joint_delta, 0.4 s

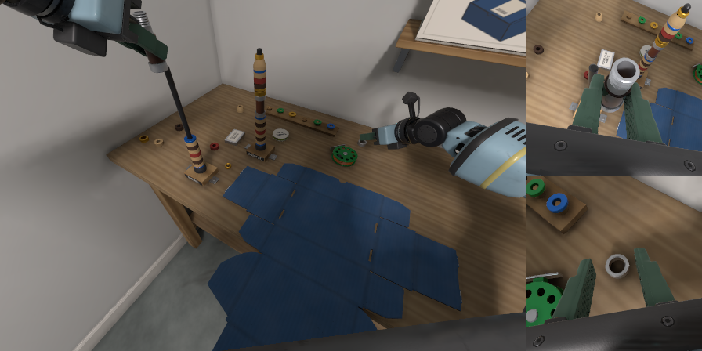R joints 93 58 -67 82 66 -39 -167, 702 -407 850, 74 16 -66, 22 -98 1, 40. L joints 144 44 -84 110 79 -68 -134, 581 131 1152, 69 -33 -64, -43 -90 0, 22. Torso joints 360. Base. Head -6 49. Camera 207 -8 1259, 66 -7 -75, -10 -99 0

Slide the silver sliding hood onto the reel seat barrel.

R500468471449502537489500 L478471498415499523441495 T499 B500500500 E500500
